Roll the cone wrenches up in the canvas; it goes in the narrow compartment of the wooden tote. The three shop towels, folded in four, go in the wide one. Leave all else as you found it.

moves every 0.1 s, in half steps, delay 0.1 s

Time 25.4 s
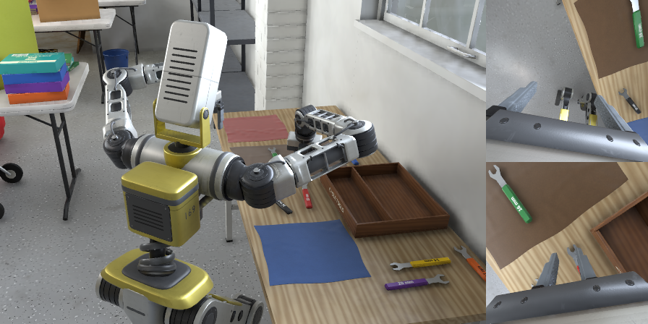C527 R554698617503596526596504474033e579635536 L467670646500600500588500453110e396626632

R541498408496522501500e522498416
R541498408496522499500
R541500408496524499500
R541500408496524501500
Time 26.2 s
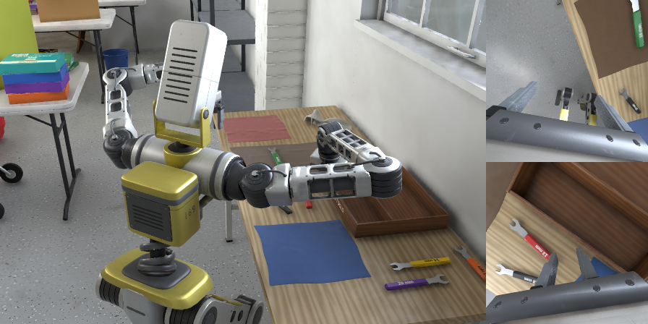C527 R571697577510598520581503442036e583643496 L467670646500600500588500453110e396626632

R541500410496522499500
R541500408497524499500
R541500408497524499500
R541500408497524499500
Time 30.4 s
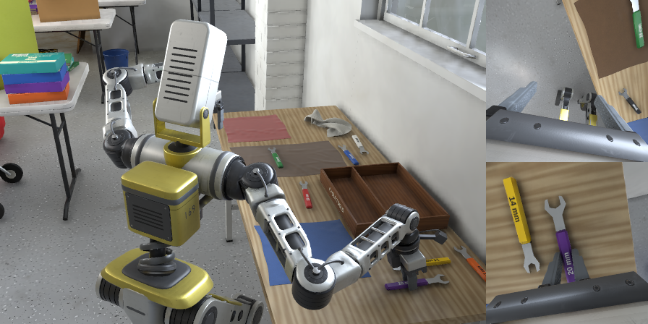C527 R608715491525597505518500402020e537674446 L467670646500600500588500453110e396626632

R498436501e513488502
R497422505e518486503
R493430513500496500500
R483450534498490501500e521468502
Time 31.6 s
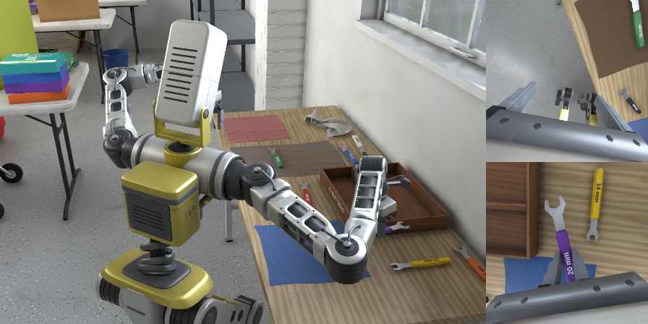C527 R590697526520598509548498412020e558662455 L467670646500600500588500453110e396626632

R453500592499478503500
R453500592501476502500
R454500589501476502500
R454500589501476504500
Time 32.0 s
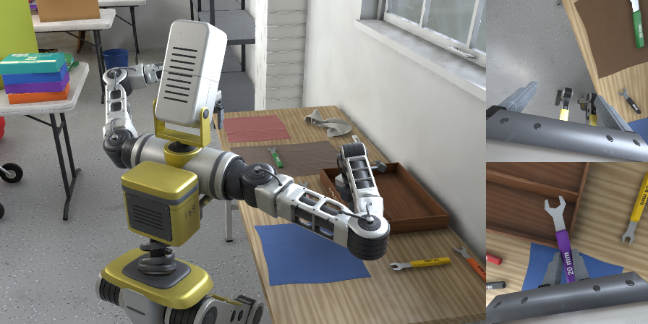C527 R580697546517598511562498422020e571656469 L467670646500600500588500453110e396626632

R452500590501476502500
R454500589501476502500
R455498591501476502500
R455498591501476502500e530472597
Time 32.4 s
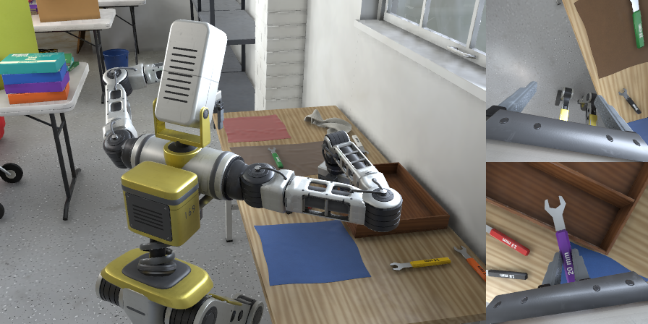C527 R571697565513598513575499434020e582651488 L467670646500600500588500453110e396626632

R453500592503478501500e522468598
R454498589503478501500e514476598
R456500583501478502500e506482594
R472500553500486500500
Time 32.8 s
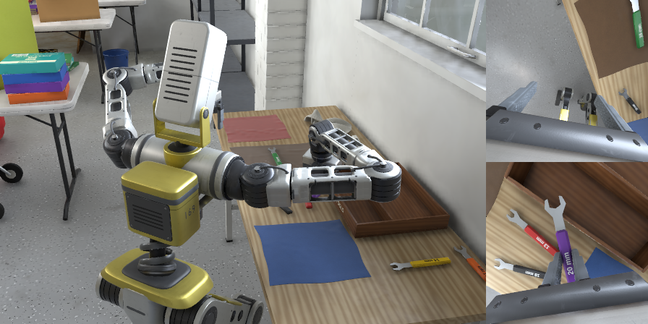C527 R561697584509598515585500448020e585645510 L467670646500600500588500453110e396626632

R491498519502494499500
hold
hold
hold
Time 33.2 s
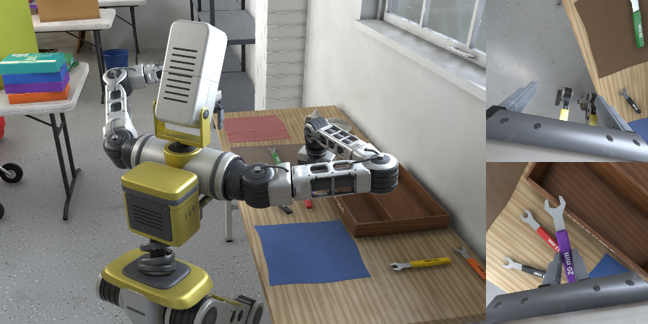C527 R560697587509598516587501450020e585645512 L467670646500600500588500453110e397626632

hold
R482500537500492500500
R462502574500482500500
R452502590502476499500
R454502589504476501500
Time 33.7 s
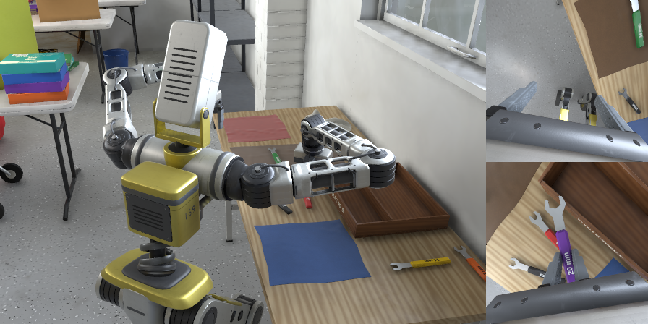C527 R554698597507598517590500457020e583643526 L467670646500600500588500453110e396626632

R456504587503478501500
R456506587502478499500
R457508584504478499500
R458510582504478501500e462498574
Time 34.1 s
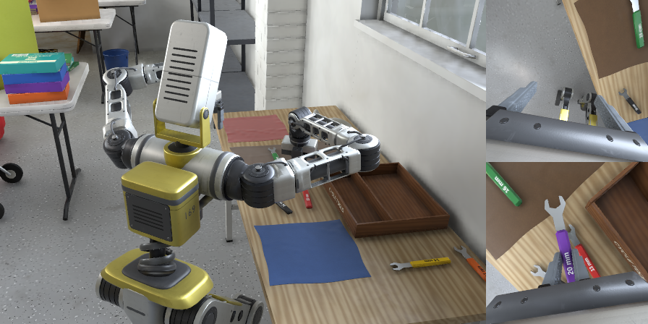C527 R545699616504598519596501473020e577644544 L467670646500600500588500453110e397626632

R458512582504478501500
R458512582504480499500
R460514579504480499500
R462516579504480499500
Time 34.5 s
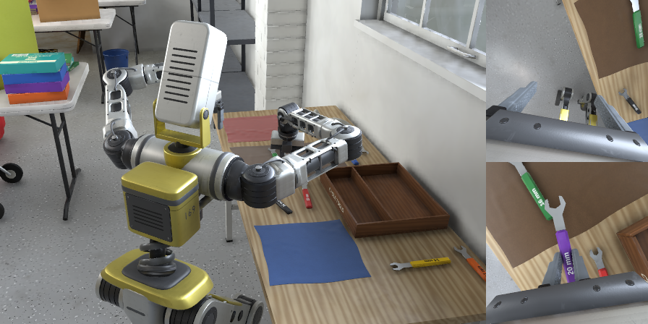C527 R536702633501598521599501489020e568645559 L467670646500600500588500453110e397626632

R460516579504480499500
R460514579504480499500
R460514579504480499500
R461516577504480499500
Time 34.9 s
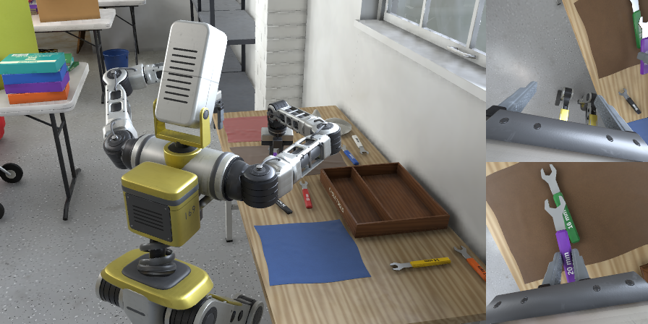C527 R527705650498597523600501504020e554649572 L467670646500600500588500453110e397626632

R465518569504482499500
R473520556504486499500
R485526532504492499500
R495530512
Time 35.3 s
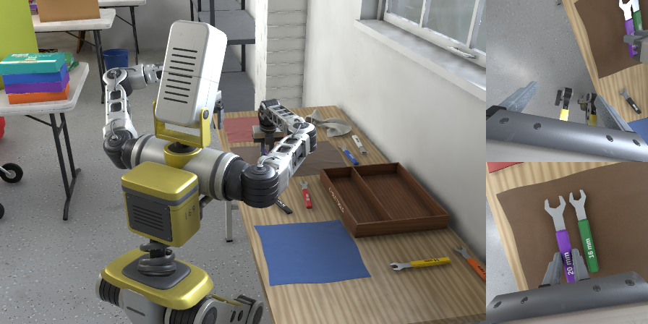C527 R520709663496597525599500516020e541653580 L467670646500600500588500453110e397626632

R503528501
R502520499
R502510499
R500504500500500500510
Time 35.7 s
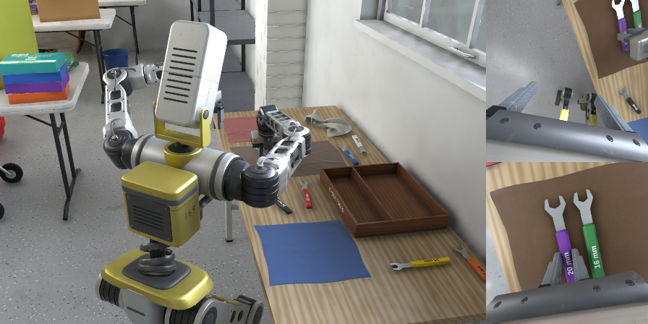C527 R520714664496597526599500516020e541656580 L467670646500600500588500453110e397626632

R500500500500500500507
R500500500
hold
hold
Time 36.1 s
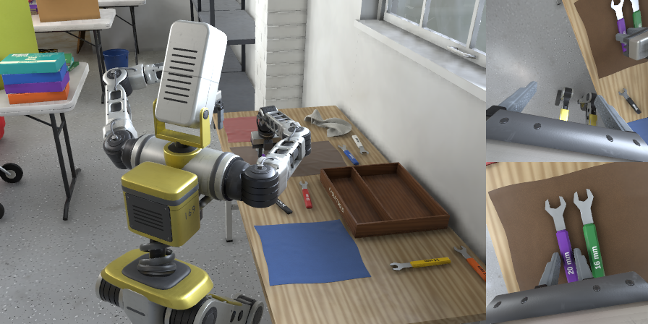C527 R520715664496597526599500516027e540656580 L467670646500600500588500453110e397626632

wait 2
R502472499
R505446494
R520444471499508503500
R535460445497516503500
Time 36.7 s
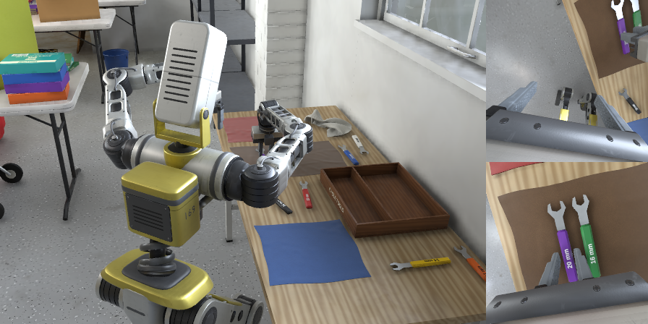C527 R522706662496597525599500514027e545651578 L466670646500600500588500453110e396626632

R552470430496522501500
R555474420496524501503
R558478417494524502500
R558478417494524502500
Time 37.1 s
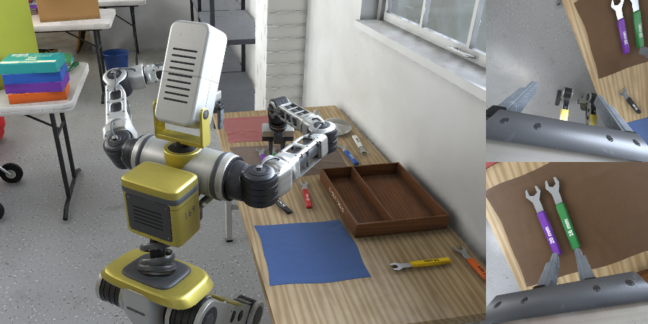C527 R533700645499597523600501498030e562646566 L467670646500600500588500453110e396626632

R558478415496524501500
R560480415496524499500
R560484415496526499500
R558488417496526501503e543484424
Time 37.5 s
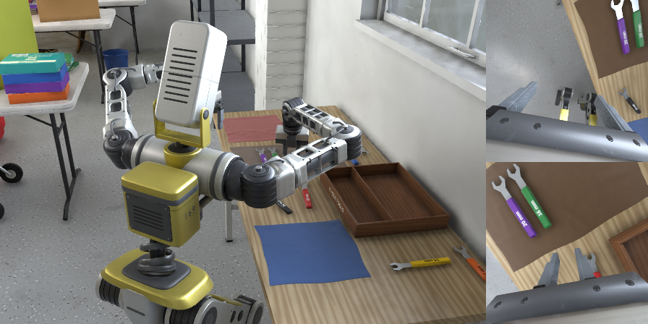C527 R546696628503598521598501479030e574643550 L467670646500600500588500453110e396626632

R558492415496526501500e540488419
R560496415496524501500
R560500415496524499500
R560500417497526499500
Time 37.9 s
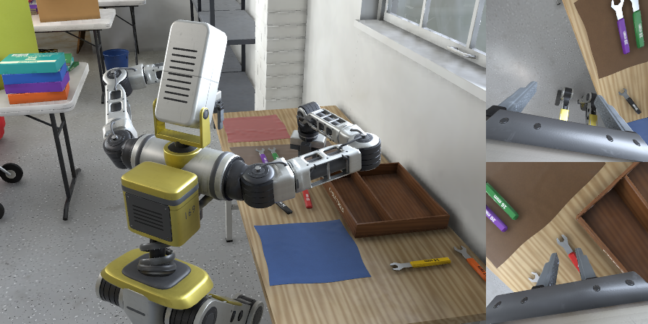C527 R558695609506598518592501462033e582642532 L467670646500600500588500453110e396626632

R560500415497526499500
R560500415498524501503
R558500415498524501500
R558500415497526499500
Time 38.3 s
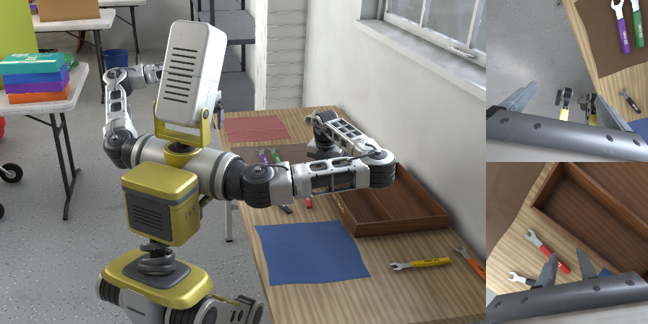C527 R571695591510598516584501445036e585645513 L467670646500600500588500453110e396626632

R560500417497526499500
R560500417497524499500
R558500415499524498500
R558500415499526498503
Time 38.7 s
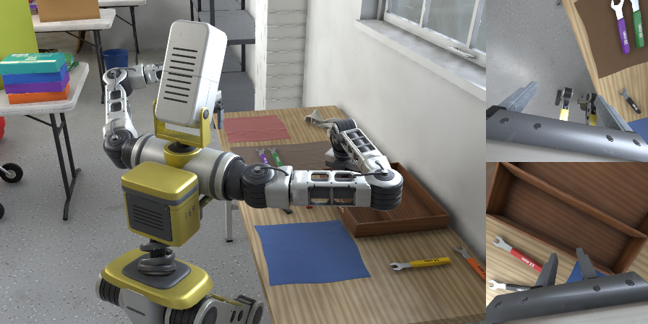C527 R583695573513598513572500431036e583649494 L467670646500600500588500453110e396626632

R560500415499526498500
R560500415499524498504
R558500415499524498500
R558500417499526498500
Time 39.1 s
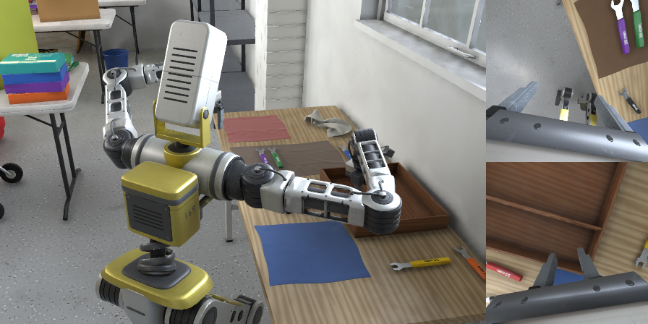C527 R596695554517598511558499418040e577653478 L467670646500600500588500453110e396626632

R558502417501526497500
R558502417501524496500e466522452
R556506422501522496500e471522461
R553512427501522497503e473516466
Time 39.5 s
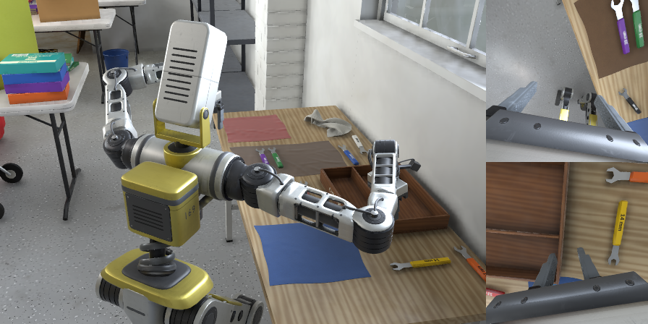C527 R608696537520598508542499409040e570657467 L467670646500600500588500453110e396626632

R550518430501522497500e474514470
R546522433501520497500
R543526436501518497500
R541528437501518496500
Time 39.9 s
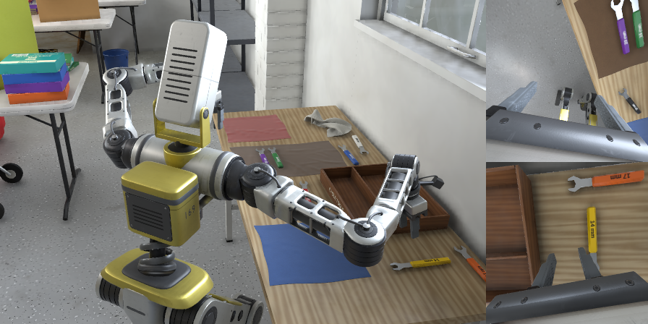C527 R618700522523597506528500404043e565660461 L467670646500600500588500453110e396626632

R542528439501518496500
R541526441501518497500
R524516463e492510494
R509506487
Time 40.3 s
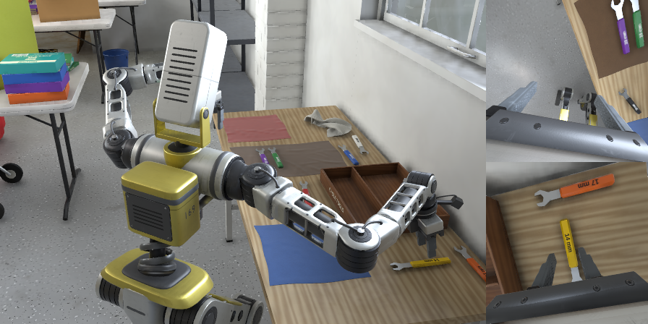C527 R626705511525597504517500401043e561661458 L467670646500600500588500453110e396626632

hold
hold
R501520502
R501540502
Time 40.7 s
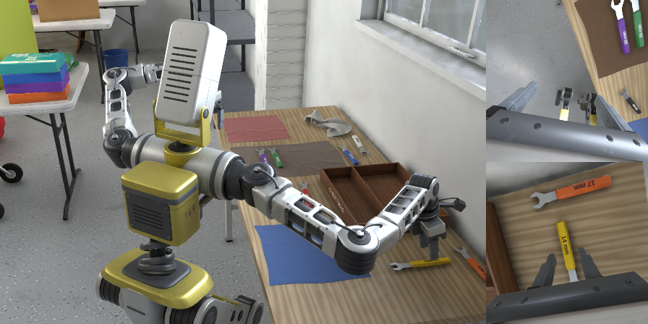C527 R626707511525597504517500401043e561662458 L467670646500600500588500453110e396626632

R500542500
R500530500
R500520500
R498516501
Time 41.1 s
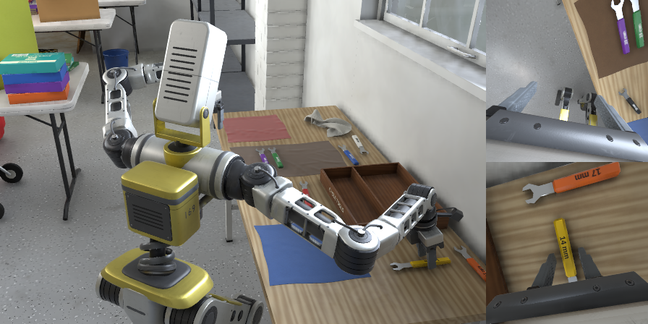C527 R626714511525597504517500401043e561661458 L467670646500600500588500453110e396626632

R498510501
hold
hold
R500500500500500500460
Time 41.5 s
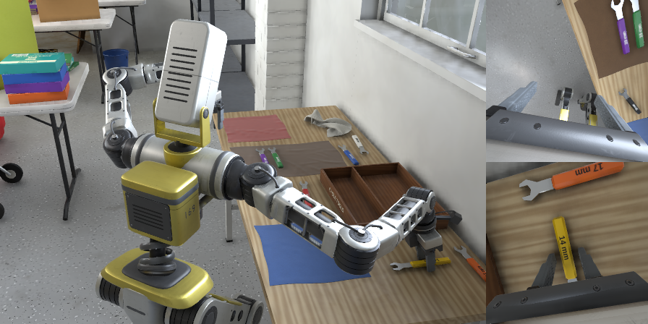C527 R626715511525597504517500401043e561661457 L467670646500600500588500453110e396626632

R500500500500500500460
R500500500500500500475
hold
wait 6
R500468500
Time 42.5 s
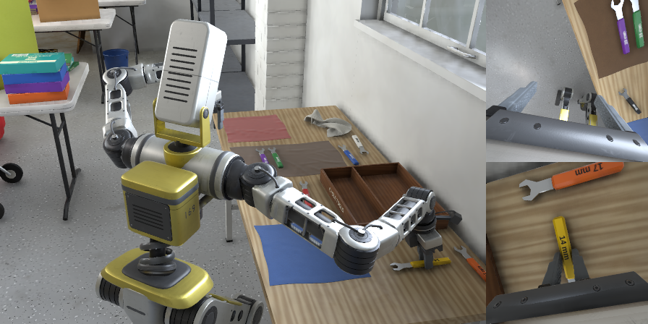C527 R626715511525597504517500401020e561661457 L467670646500600500588500453110e396626632

R500434500e503504503
R501420502
R497426505
R489438518498496501500
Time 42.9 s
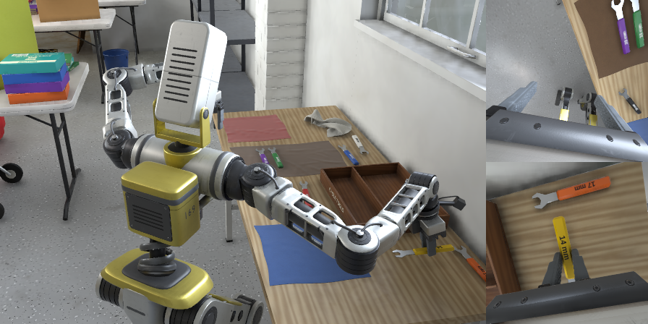C527 R626701512525597504517500401020e562661458 L467670646500600500588500453110e396626632

R478454536498490501500
R465474557499484503500
R453488571499480503500
R448498581497476503500
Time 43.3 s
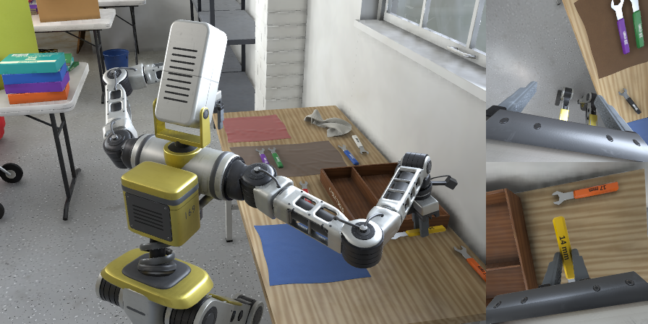C527 R618694523524597506527499404020e566659462 L467670646500600500588500453110e396626632

R446500584497474505500e530490535
R444500584499476504500e531490541
R444500584499476503500e531486541
R444500584499476503500e531484547
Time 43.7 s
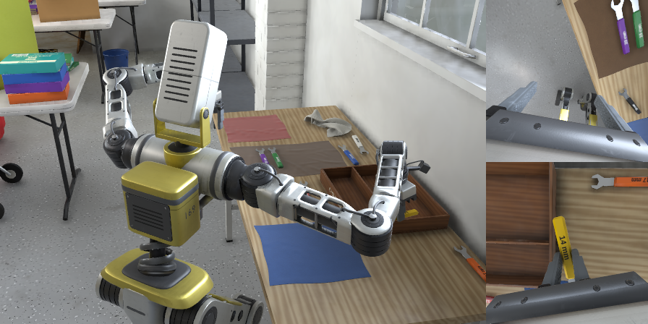C527 R607694541520598508545498411020e572656470 L467670646500600500588500453110e397626632

R447500585499476504500
R447500585501474504500
R446500584501474502500
R444500584501476502500
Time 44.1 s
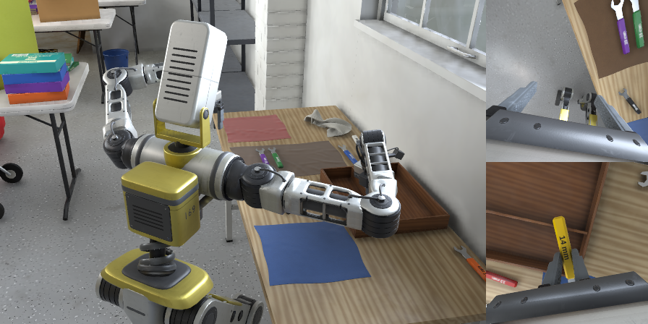C527 R595694559516598511561498420020e579652482 L467670646500600500588500453110e397626632

R444500584501476502500
R444500584501476502500e520476573
R446500584501476502500
R447498585501474502500
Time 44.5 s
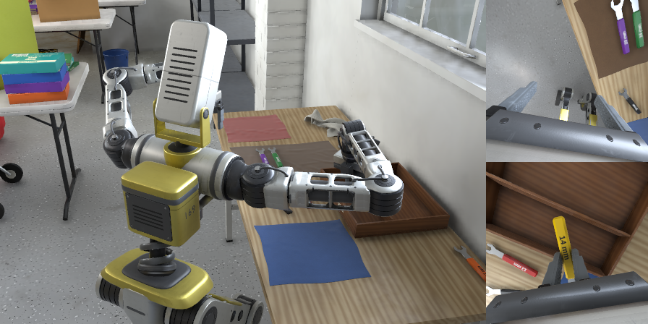C527 R583694577513598513574499432020e584647498 L467670646500600500588500453110e397626632

R446500584501474502500
R444500584503476501500
R446500584503476501500
R447500585503476501500e491484586
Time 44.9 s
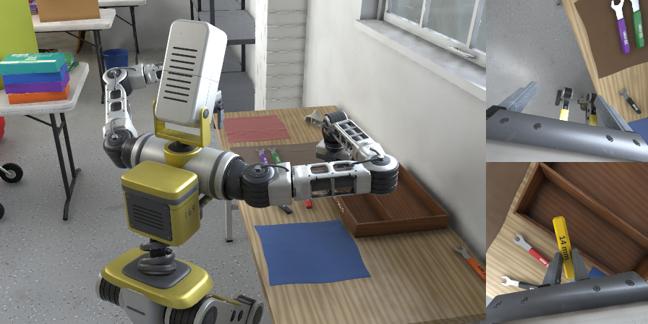C527 R572694595509598516585500447020e585645517 L467670646500600500588500453110e396626632

R446500584502476499500e486484584
R446500584502476499500e480490586
R448504581503476501500e478496578
R448506581503476501500
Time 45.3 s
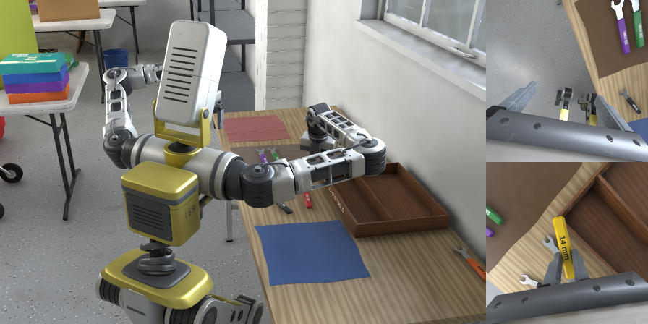C527 R560695613506598518593501463020e581642535 L467670646500600500588500453110e396626632

R449508579504476499500
R449510579504476499500
R450512576504478499500
R452514575504478499500
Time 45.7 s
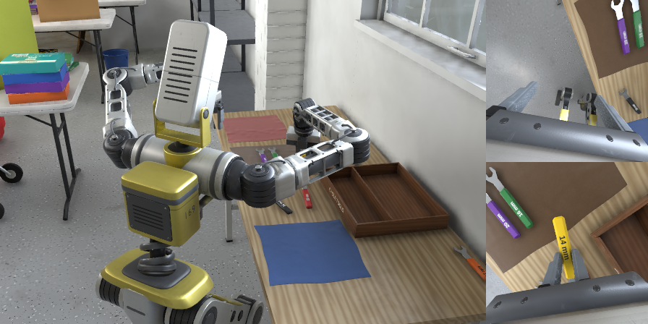C527 R549697630503598520598501480020e573644551 L467670646500600500588500453110e397626632

R452516574504478501500
R453516573504478501500
R453516573504480499500
R452516575504480499500
